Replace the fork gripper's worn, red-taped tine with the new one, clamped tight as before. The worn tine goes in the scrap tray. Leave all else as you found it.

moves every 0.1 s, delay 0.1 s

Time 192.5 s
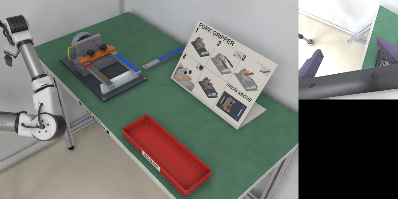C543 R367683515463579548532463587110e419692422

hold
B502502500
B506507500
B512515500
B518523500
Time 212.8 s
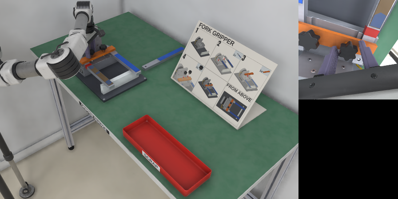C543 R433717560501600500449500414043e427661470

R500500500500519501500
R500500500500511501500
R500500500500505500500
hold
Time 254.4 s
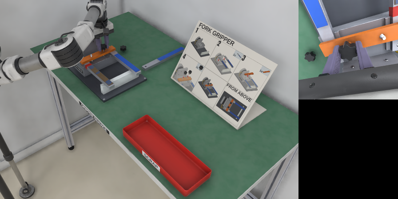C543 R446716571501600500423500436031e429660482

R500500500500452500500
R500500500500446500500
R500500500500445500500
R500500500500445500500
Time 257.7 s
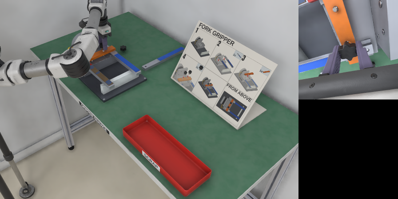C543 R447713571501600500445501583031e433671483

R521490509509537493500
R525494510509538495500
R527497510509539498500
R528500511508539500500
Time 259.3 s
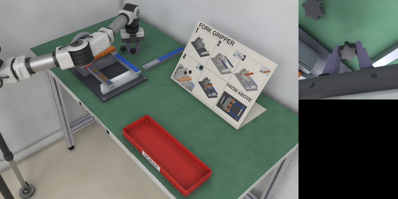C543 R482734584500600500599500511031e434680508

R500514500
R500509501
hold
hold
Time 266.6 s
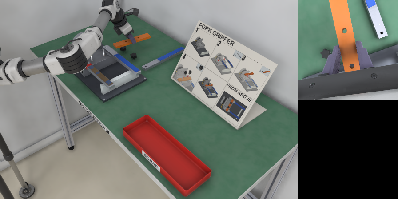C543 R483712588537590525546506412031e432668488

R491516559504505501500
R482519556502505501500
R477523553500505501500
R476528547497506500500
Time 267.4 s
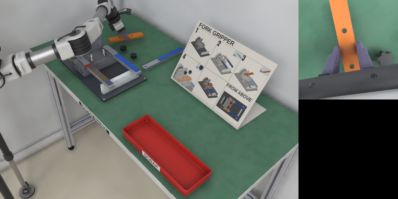C543 R471733622540590515533501406031e429677525

R498520502499501499500
R500513500
R500508500
R500504499
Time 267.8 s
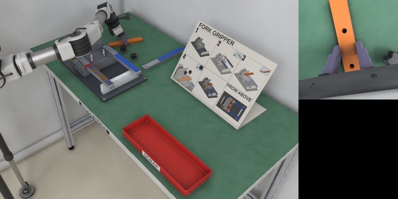C543 R471739623541590514532500405031e429680526

hold
hold
R500500500
hold
hold
hold
R500501500500500500519
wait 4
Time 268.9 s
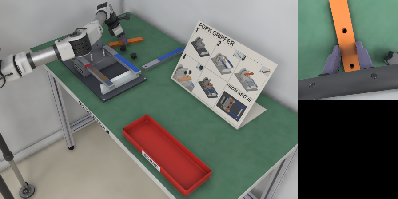C543 R471739623541590514532500405035e429680526

hold
hold
hold
R500495500
R500489498500501501500
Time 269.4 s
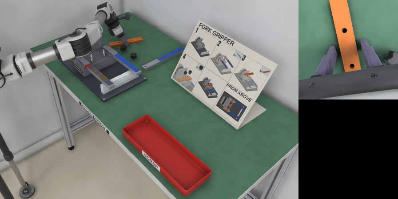C543 R471739623541590514532500405050e429680526

R497477494504504503500
R494467487509508505500
R489460475513511507500
R484460463514514509500
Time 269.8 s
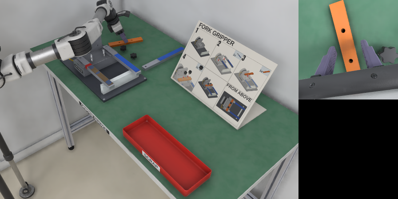C543 R469729619538590519525509404050e431674517

R481463455513516509500
R480467452512517508500
R480471449510517507500
R479474447508518507500
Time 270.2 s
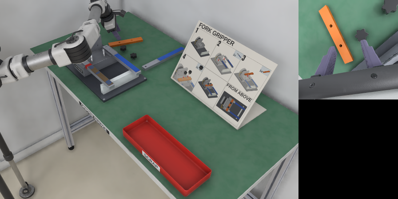C543 R461715601534590528501529404050e432667492

R478477445505519507500
R478480444503519507500
R478483442501520506500
R478487441499521506500e484490456
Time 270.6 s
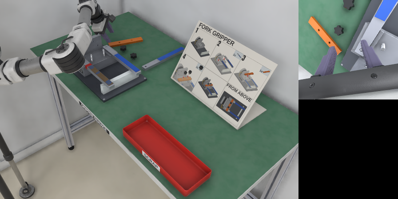C543 R453705579533591526474535410050e427661471

R477492439495522505500e488500464
R478497439491523505500e489499472
R481504444486522504500
R483509451483521504500
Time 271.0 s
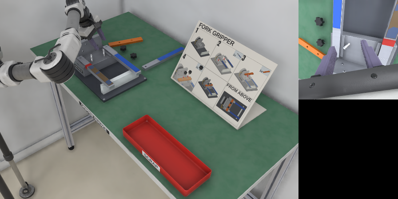C543 R444703554533594509445527421050e422659459

R486516461481519503500
R489521470480516502500
R493524480482512501500
R496522488487508500500
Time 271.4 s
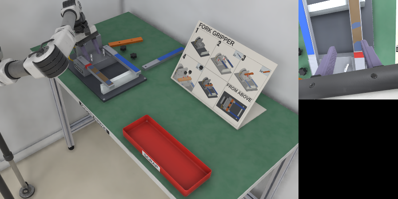C543 R439708540529594481428508431050e420653461

R498513495493504500500
R499505499497502500500
hold
hold
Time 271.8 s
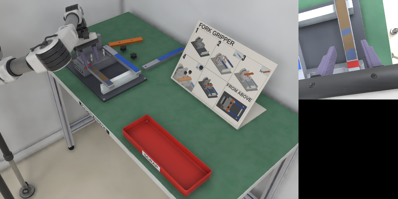C543 R438714537527590467422500437050e422652467

R501509500
R501517500
R501521500
R500519500
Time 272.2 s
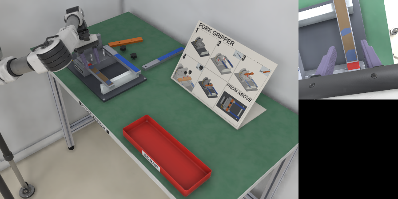C543 R438718537527590467422500437050e423654467

R500515500
R500510500
R500505500
hold
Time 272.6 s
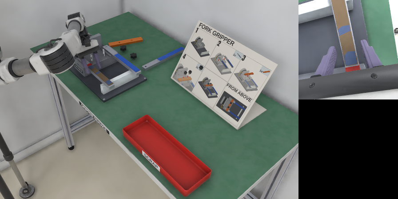C543 R438724537527590467422500437050e424656468

hold
R500500500500500501460
R500500500500500501460
R500500500500500500460
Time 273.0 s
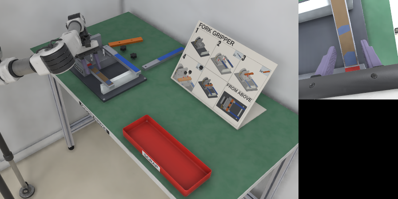C543 R438724537526591467422499437050e424656468

hold
hold
R500500500500500500464
hold
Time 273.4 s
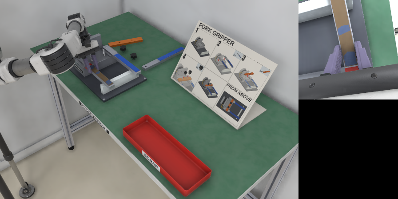C543 R438724537527590467422500437028e424656468

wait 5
R500497500
R500493500
R500487500
R501483499502500500500e497497494
R507481493510498498500
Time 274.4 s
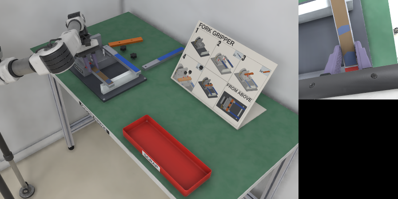C543 R438722537526591467422500437028e423655467

R516482484518497497500
R526485469521497496500
R534489458519497495500
R538494451514498494500
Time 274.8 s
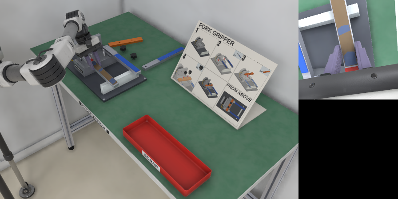C543 R444715531530595487425515436028e417659449

R538496449509499494500
R538498447504500495500
R539500446501500496500
R539501445498501497500
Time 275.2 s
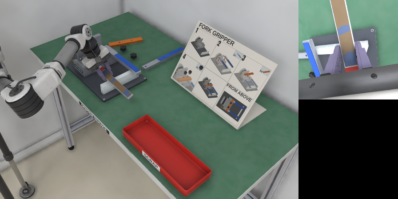C543 R462714508537593502428531437028e400671424

R538502445496501497500
R537502445495501497500
R537503445495501498500
R538504445495502498500
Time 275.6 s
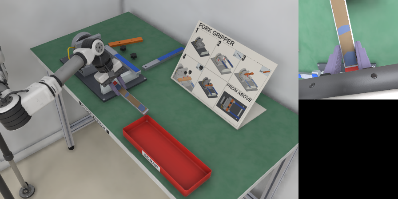C543 R475715488540592499429530436028e395674420

R538505445494502499500
R538506445493502500500
R537506445492502501500
R537507445491502502500
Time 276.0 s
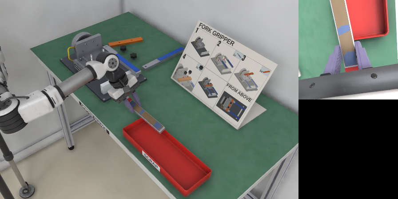C543 R493718462540591489428525436028e395676419

R536508446490502503500
R534509448490503505500
R530509453489503506500
R522509466490503507500
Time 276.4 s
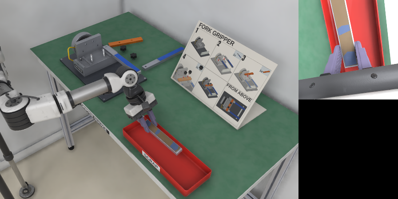C543 R507722440534591477424512436028e403676425

R514508478492502506500
R507504490495501504500
hold
hold
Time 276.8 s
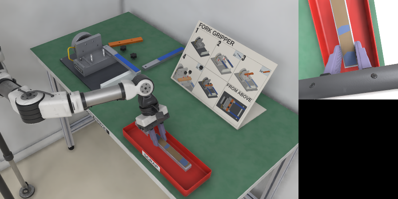C543 R512725431527591468423500437028e408676430

hold
hold
hold
R501516501
R501532501
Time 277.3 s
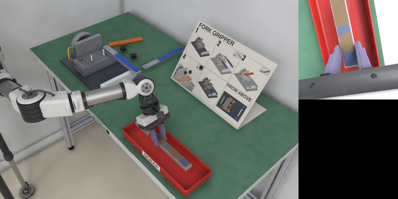C543 R512725431526591467423500437028e408676430

R501536500
R500523500
R499513500
R499508501
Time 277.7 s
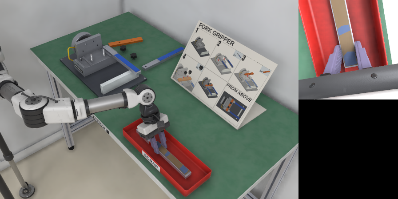C543 R512737431526591467423500437028e409682430

R500504500
hold
hold
R500500500500500500500
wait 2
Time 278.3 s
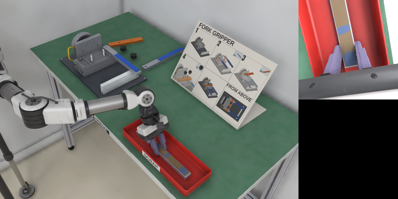C543 R512738431527590467423499437028e409682430

hold
R500499500
hold
hold
hold
R500500500500500500522
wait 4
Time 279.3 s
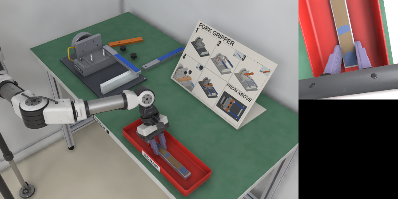C543 R512738431527590467423499437042e409682430

hold
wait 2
R500496500
R500490502501499500500
R501478509503495499500
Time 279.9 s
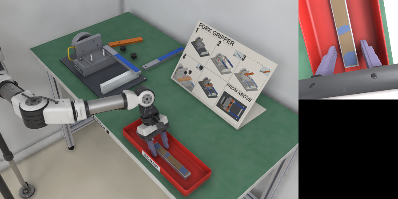C543 R512738431527590467423499437050e409682429

R502469519505490497500
R504466536506484496500
R505470551505480496500
R506477561504480496500
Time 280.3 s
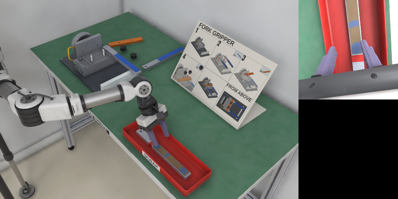C543 R513725442535591478434507425050e407677429

R506483564502481496500
R505487565501481497500
R504490565500482498500
R504493565500482498500
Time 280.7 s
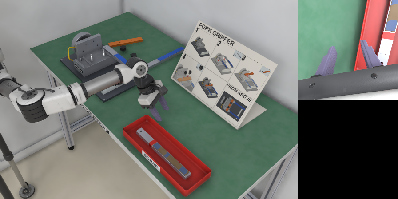C543 R515718468543590491458511410050e411676433

R505495565499483498500
R505497565498483498500
R504499565497483499500
R503500565497484499500
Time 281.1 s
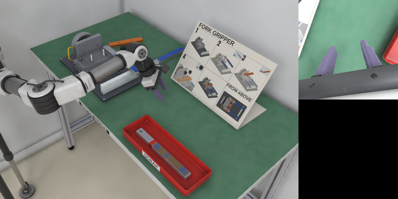C543 R517716495546589500481510402050e419675443

R504501565498484499500
R504502565498484499500
R504504565497483500500
R503504565497483500500
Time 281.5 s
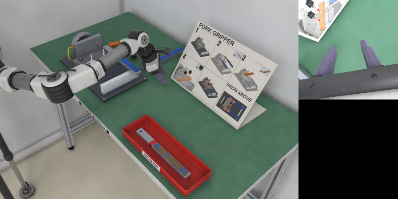C543 R519717518546588507501507400050e425675454

R503505565497483500500
R503507565497484500500
R503508565497483500500
R502510564497482500500
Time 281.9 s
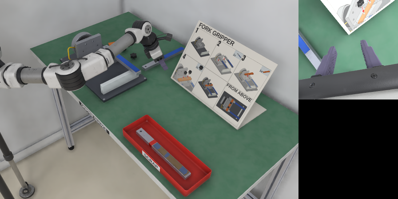C543 R520719545543589513525502403050e432677473

R502511563497482501500
R502514559498482501500
R502516553500482501500
R502517538501485500500
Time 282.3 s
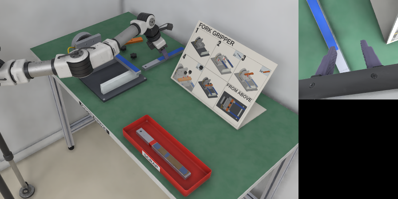C543 R521724573537591521551499414050e435682501

R501515524501489500500
R500509510501494500500
hold
hold
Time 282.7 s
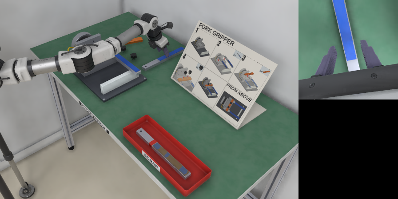C543 R521729582533591526562500422050e434685507

hold
R500507501
R500515501500499499500
R500520501
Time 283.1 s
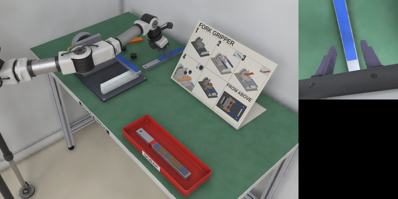C543 R521731582533590527563500422050e435686506

R500519500500500500500
R500515501
R500510500
R500505500
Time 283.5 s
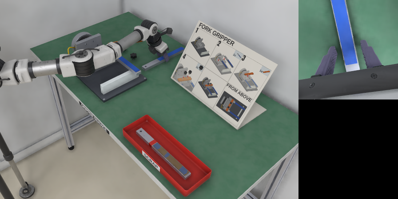C543 R521738582533590527563500422050e435689506

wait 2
R500500500500500500460
R500500500500500500460
R500500500500500500460
hold
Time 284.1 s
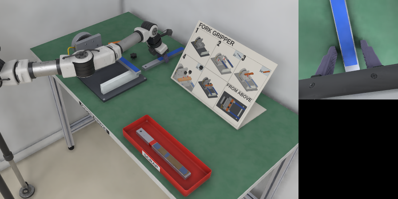C543 R521739582533590527563500422050e435690506

hold
R500500500500500500466
hold
hold
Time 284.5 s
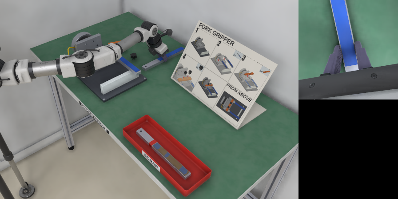C543 R521739582533590527563500422028e435690506

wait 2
R500494500
R499487500
R497473498500504500500
R493461496499508499500
R484451490500514499500
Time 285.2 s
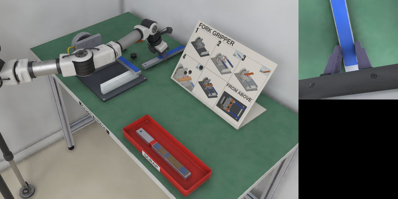C543 R520732582534591525560500420028e435684505

R472450485503518500500
R462456478506521501500
R454464476508523502500e495478450
R448473474510524504500
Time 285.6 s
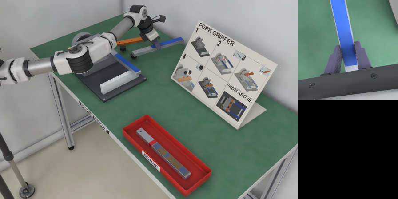C543 R508714575540589520537504407028e434673487

R445479474511523506500
R444485472511523507500
R443489472510524508500
R442494472509524509500
